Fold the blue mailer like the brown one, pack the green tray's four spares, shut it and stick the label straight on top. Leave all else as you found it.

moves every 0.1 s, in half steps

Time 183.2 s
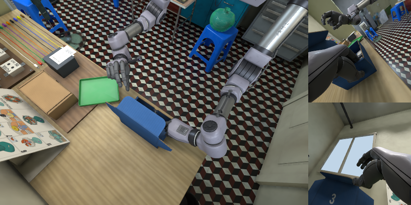C564 R477619320522520405483404476038t515521625i523574626m505573625r489540566l473538559e506625443 L525667294474596513577529443007t514465624i521443626m505442625r488458556l472460550e595617338

R502420534508492499500 L500492500t501500499i500498500m500499500
R493452509516484501500 L500462500t501503500i500495500m500495500
R481488487522478502500m500501500 L502428496t501509500i501491499m500492499r500502505l500501504
R474510474524474502500 L513412481502496502500t500514501i501489500m500490500r500503506l500501505
R474516474526474502500 L530418464506492502500t500513501i501489500m500489500r500502507l500501505
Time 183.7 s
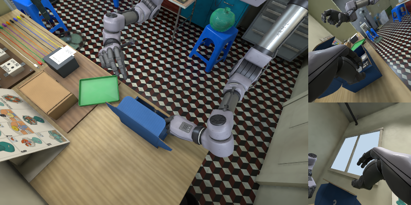C564 R475608324536534413490409460048t515515625i523578626m505578625r489540566l473538559e497622445 L526654293473595513577530444024t515473624i522434626m505434625r489460560l472461554e596617338

R476518474528474502500 L548428445510490503500t500512501i501490500m500489501r500500505l500501504
R476518472526474504500 L551432432513488507500t500508500i501492499m500491500r500500504l500501504
R478518471519472511500 L527426434517492517500t500504500l500501503
R482516473509472519500 L496418448518496525500i500497500l500501502
R486512477502474526500 L477420461514502531500
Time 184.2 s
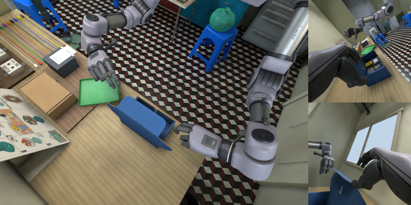C564 R470613318552552432509418443048t515515625i523578626m505579625r489540566l473538559e488617427 L533634278462590522577544454048t515485624i523422625m505422625r489460566l473462559e607611323

R491508481496476528500 L470430470508506532500
R495508484490478529500 L469452480496512528500
R495506484486478527500 L469474490484516525500
R497506486484480527500 L470490498478520524500
R499506486484480529500 L472494500475520522500
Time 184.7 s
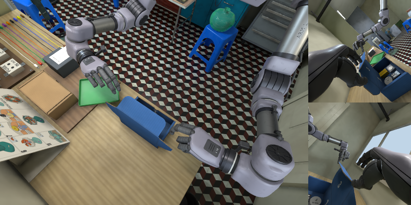C564 R468615313551559437539419456048t515515625i523578626m505579625r489540566l473538559e483610414 L524623274444579523558558443048t515485624i523421625m505422625r489460566l473462559e602604315

R499506486484480529500 L472494500473520522500
R499506486484480529500 L474496500473518520500
R499506486484482529500 L472498500475518520500
R499506486484482527500 L472496498475518520500
R499506486484480527500 L472496500473520520500
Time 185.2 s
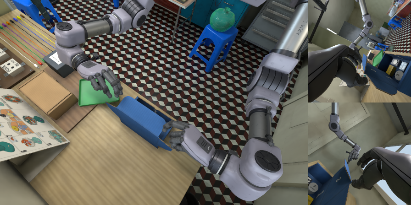C564 R468617310545562436566428476048t515515625i523578626m505579625r489540566l473538559e481604403 L516621273433572517535551422048t515485624i523421625m505422625r489460566l473462559e595599313

R499504488484480527500 L474496498475518520500
R499504486482480529500 L474496500475520520500
R499506488482482529500 L476496500477518520500
R499506486484482527500 L484498499485510513500
R499506488484482527500 L494500500494504504500
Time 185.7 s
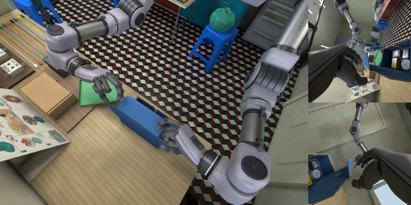C564 R467618307541563434583444498048t515515625i523578626m505579625r489540566l473538559e480597394 L510620273424563514515539409048t515485624i523421625m505422625r489460566l473462559e589593311

R499506486484480529500
R499506488484482527500 L500500500
R499502492491488517500
R500502498
hold
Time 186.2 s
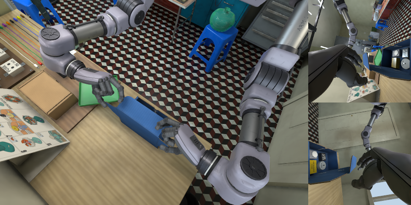C564 R467620304538563432591462516048t515515625i523578626m505579625r489540566l473538559e480592388 L510620273423563514514538409048t515485624i523421625m505422625r489460566l473462559e588593311

hold
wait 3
R500500498
hold
hold
hold
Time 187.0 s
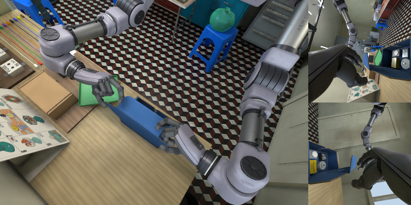C564 R467620304538563432591462515048t515515625i523578626m505579625r489540566l473538559e480591388 L510620273423563514515538409048t515485624i523421625m505422625r489460566l473462559e588593311

R506524502497502514500 L502524504486496497500
R510546501494504528500 L503546510472492496500
R513554507496506526500 L507552514476494496500
R507546508499506518500 L507544508484494495500
R500538504505510510500 L504536502489490493500
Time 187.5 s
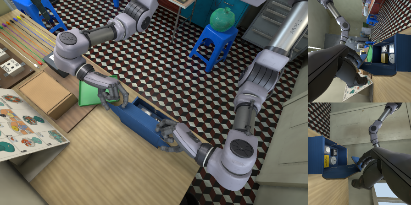C564 R468630304524567430597478512049t515515625i523579626m505579625r489540566l473538559e486600391 L511630274426567499521522405048t515485624i523421626m505422625r489460566l473462559e590601318

R502532504509514507500 L504532504495484488500
R505520508514522505500 L505520508501478486500i500502500
R508508505518528501500i500498499 L503508508507474483500
R508502505520530497500i500499499m500499500 L503504510511470483500i500501500
R510502505520532493500t501501500 L501502512513468483500
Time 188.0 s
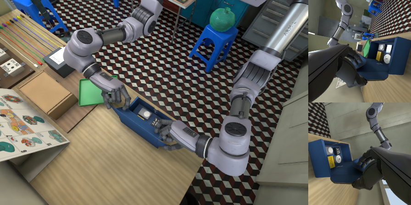C564 R469633306509577437597479488049t514514625i523577625m505579625r489540566l473538559e492607396 L512633275437576487544521413049t514485624i523422626m505421625r489460566l473462559e592608326

R510500505520532493500i500501501 L501500514513468483500i500499500
R512498505520532493500i500501501m500498501 L501500514515468483500t502499500
R518498503519532491500t503502500 L497500518515468485500
R528500502517530489500 L494500526515470487500m500501501
R536504503508518495500 L490504535508482493500t503498500m500500501
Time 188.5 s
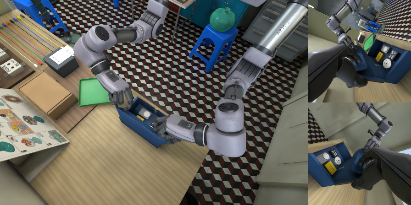C564 R473633308500586449588476460050t514513625i523578626m505576625r489540566l473538559e500613398 L512634280452586482568523430050t514488624i523421626m505423625r489460566l473462559e590614335

R542508501496502504500t503504500 L487506539496496502500
R548510493490494507500t503505499m500502500 L477508542490506507500t503495500
R545506487490492505500t502507499 L471508538492508507500t502494500m500498501
R527502488489496491500t502508499 L479502521505506514500t501493500i500503500m500502500
R508498495486498475500t501508500 L494498506519502521500t500488499i500506499m500505499r500499498l500500498
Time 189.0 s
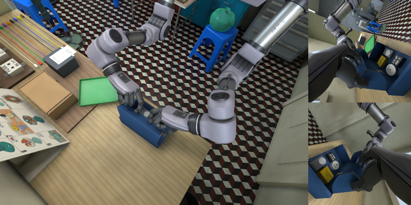C564 R481634306501581442589473464055t516508624i523578626m505578626r489540566l473538559e509617399 L508634287445581482564527428053t515491625i523423626m505423626r489460566l473462559e588616343

R498498502486498465500t501513500 L504498500528500526500t500479498i499509499m500509498r500500497
R498498504485498463500t501514500 L504498498530502526500t502471495i499510498m500510497r500500497l500500497
R498498504485498461500t502516500 L504496500530502528500t501494500i500495501m500494501r500500502l500500502
R496498504483498461500t502517500 L502496500530502530500t502495500
R496500504481498463500t503518499 L502498502528502530500t503495500i501491501
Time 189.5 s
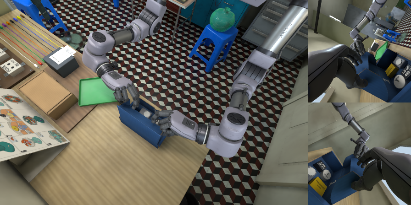C564 R480633308525570433576443469053t514510625i523578626m505579626r489540566l473538559e498617407 L510633287428569501554557438052t513491624i523424626m505423625r489460566l473462559e599618336

R498502504479500463500t503518499 L508500497528502530500
R500502506479500463500t504518499 L508502497526500532500t504490500
R500504506479498463500t504518498 L510504497526500532500t504489500
R498504506477498463500t505518498 L510504499526500532500t504488500
R500502504477500463500 L508504497526500532500t505488500
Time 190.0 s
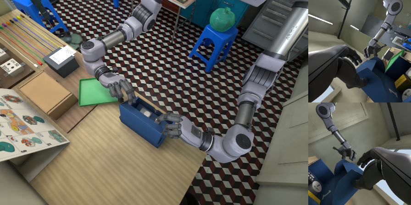C564 R478633310542548423556419480048t513515624i523578626m505579626r489540566l473538559e492615412 L513633286413548513537581454051t513488624i523422625m505422625r489460566l473462560e607617331

R500502504477500463500 L508504499526502534500t505488500
R502500502478500465500t506515498 L506502500524502532500
R504498498484498477500 L500500502518500523500t506489500
R508498495491498489500t507515499 Lt507488500
R510496493
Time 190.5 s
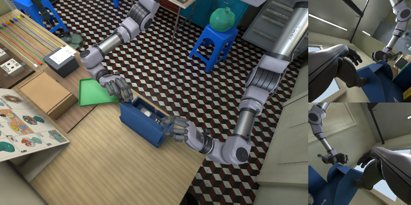C564 R477633312548532418541409489047t513517624i523578626m505579626r489540566l473538559e489613410 L515633285407531518523591465050t513486625i523422625m505422625r489460566l473462560e608615328

Rt508514499 Lt508488499
R511496491t508513499 Lt508489499i500499500m500498500
R516500497497500490500t508509499i500504500m500504500 L493500513508500503500t508493500i500495500m500495500
R522502502499504486500t508504500i501507500m500507500 L495502520512498505500t508498500i501492500m500492500
R526506506501504484500t508499500i501510500m500510500 L500506526514496505500t509502501i501490500m500490500
R526508506501504484500t509496501i501510500m500510500 L500508526516496505500t509505501i501491500m500490500
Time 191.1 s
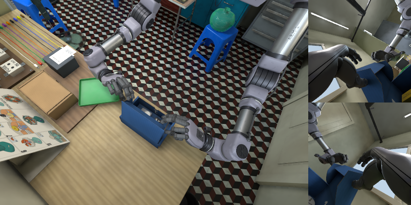C564 R478633314547531417536408486058t514512624i524585626m505585626r489540566l473538559e491615414 L516633287406530517524592470062t514491625i524414625m505414626r489460566l473462560e610617331

R522510502501504486500t509495501m500507500 L498510522514496503500t509504501
R522512502501504488500t508497501 L497512520512496503500t509502500i500497500
R522514502501502490500t506499500 L497514520510498501500t507499500
R520514503501502490500t505501500 L497514520510498501500
R518514501501504492500 L497514516508498499500
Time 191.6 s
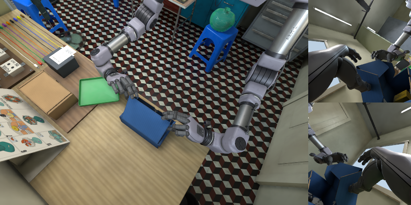C564 R482636316547532417530406481078t517499624i525592626m505592626r489540566l473538559e495619420 L517636291406531516528594478080t516503624i525408625m505408626r489460566l473462560e614621337

R516516501503504492500t505505501 L497518516508496499500t506493501
R516520503503502492500t504507501 L497520514508496499500t506492501
R514522503503502492500t504508501 L499520514508498499500t505491501
Rt504509501 L497512510t505490501
Rt505509502 L495504508t505489501
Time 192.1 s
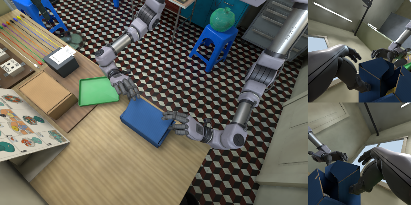C564 R483641318545534418526407476079t515498624i525592626m505592626r489540566l473538559e497621422 L519641293407534515532593482080t516503624i525408625m505408625r489460566l473462560e615622340

R508500495t505510502 L492498507504500504500t505489501
hold
Rt505510501 Lt506489502
R508500493500500496500t506510501 L492498505t507488502
R511504489512498499500 L492504507502500504500
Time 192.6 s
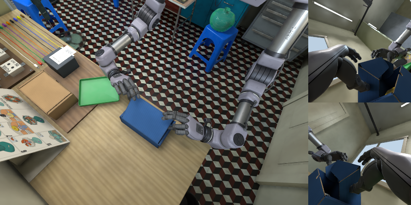C564 R483641318545535418526407475077t515500624i525592626m505592626r489540566l473538559e497621423 L519641293407535515532593483078t514501624i525408625m505408625r489460566l473462560e616622340

R513510485526498500500 L495512508502502502500t507488501
R515514481532498502500 L495516510502502502500t507488501
R515516481534498502500 L495516510500502502500
R515516481534498502500t506510501 L493512511
R515514481534498502500 L493506509
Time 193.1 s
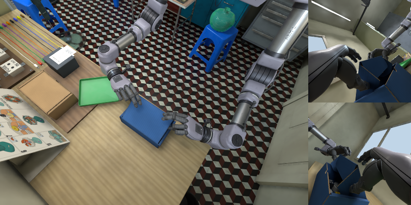C564 R485646316544560433531420449077t514500624i525592626m505592626r489540566l473538559e501622421 L519645294408537515534592481076t515498624i525408625m505408625r489460566l473462560e615622340

R515512485525496508500 L493502509
R517510489515492517500
R522508492510490521500t507511501
R522508494506490524500t506512501 L493498509
R522508496506490524500t506512501
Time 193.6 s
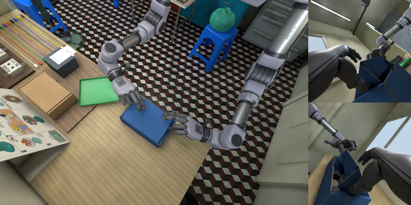C564 R487649314536577447547436440078t515499624i525592626m505592626r489540566l473538559e506622416 L520646294408537515534592481076t515499624i525408625m505408625r489460566l473462560e615622340

R524508496506490524500t506513501 L491498509
R522508496506488524500 L490498507
R522508496504488526500t506514501
R522508496504488526500t506515501
R524510496506488526500t501512501i500500499m500499500
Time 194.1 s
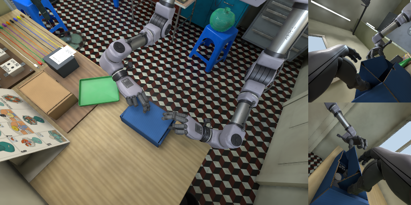C564 R490651315520586454567453442082t520497624i525595625m505592626r489540566l473538559e512623411 L520646295408537515534592481077t516500624i525408625m505408625r489460566l473462560e615622340

R526512496508488526500t497514501i500495500m500496499r500500499l500500499
R526514498508488528500t495521501i499489501m500493499r500500497l500500497
R522514498505490520500t496527501i499487502m500491499
R520516501t497524501i499489502m500495500r500500497
Rt497520501i499492501m500500501r500500497l500500498 Lt504486501
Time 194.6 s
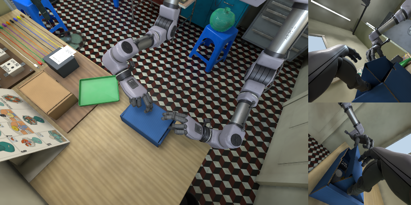C564 R491650314508590457576466444081t518494624i525595625m505584624r489540563l473538557e518622407 L519646295408537515534592481078t517501624i525408625m505408625r489460566l473462560e616622340

Rt497516501i500494501m500504500l500500498
Rt497513501i500496501m500505500r500500497l500500498 Lt504485500
Rt497511501m500505500r500501498l500501498 L494494506t503485500
Ri500497501 Lt503484500
Rt498515501i500495501m500500501r500501500 L496492504
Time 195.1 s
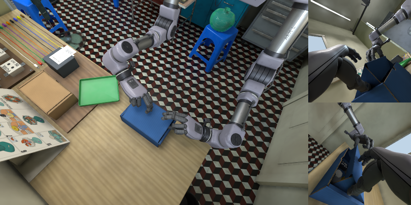C564 R491650314509590457575466444084t517493623i525594625m505589625r488541559l473539554e518622407 L519646295408537515534592481078t516501624i525408625m505408625r489460566l473462560e616623341

Rt498521502i499492501m500496500r500501499 L498490502502502504500t503483501
Rt499528501i499489501m500492499l500501499
Rt500530501i499488501m500493499r500501498l500501498 L490490503t503483501
Rt500528501i499489501m500496500r500501498 L490492503502500506500t503482501
Rt500522501i499491501m500502500 Lt503481501
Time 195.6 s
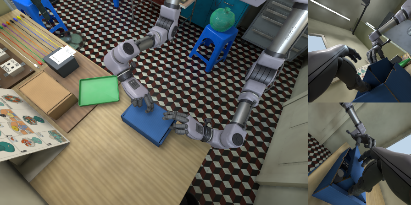C564 R492652315509590458576467444079t516494624i525595625m505582625r488542557l472540552e519622407 L520646295409538516535592481079t515502624i525408625m505408625r489460566l473462560e616623340

R508506497t500520502i499492501m500504501 L492492503t502487501i500501500m500502500
R506506504508496503500t499513502i500497501m500508501r500499502l500499501 L500494500t500490501i500505500m500505500
R505504512512496505500t499502501i500502501m500515501r500499505l500499504 L512494495t500488501i499508500m500508500
R503506512511496507500t500494500i501509500m500520500r500499505l500500506 L515496489502502500500t500485501i499510500m500510500
R501506510505496510500t500491499i501506500r500499506l500500506 L513498485503504492500t501487500i499510500m500511500
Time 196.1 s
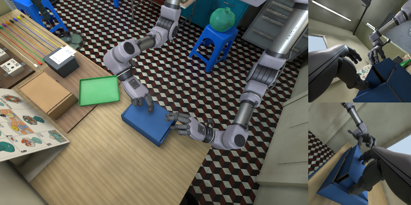C564 R492652316507593463577471443090t515494624i525600626m505598626r488541561l473539555e520622406 L522645294409537516534592482062t515493625i524416625m505415626r489460566l473462560e618622340

R497506508503496514500i501506498r500499505l500499504 L502496478505508484500t500490500i500505500m500505500
R495508510505498516500i500504498r500499504 L496494470506510476500t500498500i500504500m500504500
R497510508505498516500l500499501 L492492466508512471500t500497500
R499512510503498514500 L490492469508514471500t501493499i500506500m500506499r500500499l500500499
R501516508499498508500t500501500i500498501 L488492469508514471500t500500499i500501500m500501500r500501500
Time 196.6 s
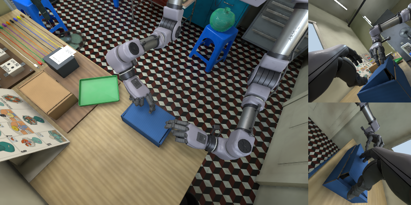C564 R491654318498594465581481444096t515487623i526610622m505606626r489540566l473538559e524622405 L522645288419552526549585483047t515484625i523423626m505423626r489460566l473462560e613618332

R500522506498496504500i500496501 L488492469508512469500t500501500
R498526506498496502500i499494502 L488494469508512469500r500500501
R498526504i499492503 L490496471506512474500l500500501
R498528504498498500500i499488504 L493496480503508482500
R500526502498498502500i499487504 Lt500499500
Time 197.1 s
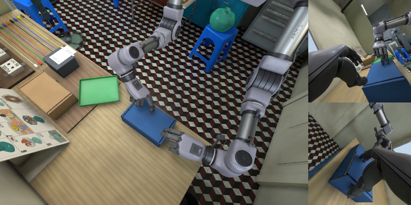C564 R491660319496593463582482446096t515488623i526606624m505606626r489540566l473538559e523623408 L520644280438569538568571481045t515484624i523423626m505423626r489460566l473462560e604610322

R500518504i499488503
Ri499488503
Ri499486503
hold
Ri499487503
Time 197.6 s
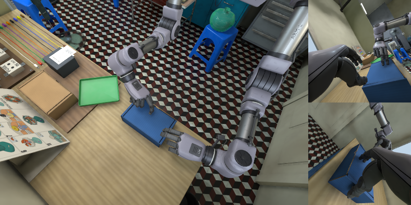C564 R491660319498592461582480447096t515488623i526604624m505606626r489540566l473538559e523623408 L520644280439569538568571481045t515483624i523423626m505423626r489460566l473462560e603610322

hold
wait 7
R500484504t500508502i499489503m500498500
R500454504t500512502i499489502m500494500
R500432500t500514501i499491500m500491500
R500430496t500512500i499494499m500489500
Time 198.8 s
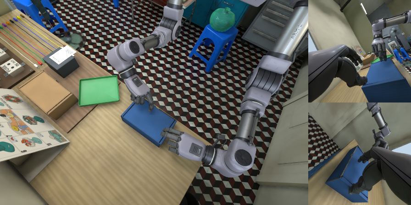C564 R491653320496593463583482447082t515499625i525592627m505600626r489540566l473538559e524623407 L520644280439569538568571481045t515483624i523423626m505423626r489460566l473462560e603610322

R500456498t500510500i499494499m500489500
Rt500504500i500498499m500489500
Rt500504500i500497500m500495500
Ri500497500m500495500
Rt500507500 B500501499
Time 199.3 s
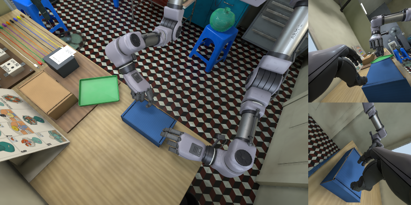C564 R491647320496593463583483447063t515509624i524586626m505587626r489540566l473538559e524622405 L520644280439569538568571481045t515483624i523423626m505423626r489460566l473462560e603610322

Rt499500500i500500499m500499500 B503504492
Rt500504500i500498500m500497500 B507510478
Rt500497500i500500499m500499500 B513516462
R498498496t500498500i500500501 B517522448
Ri500501500 B522527436
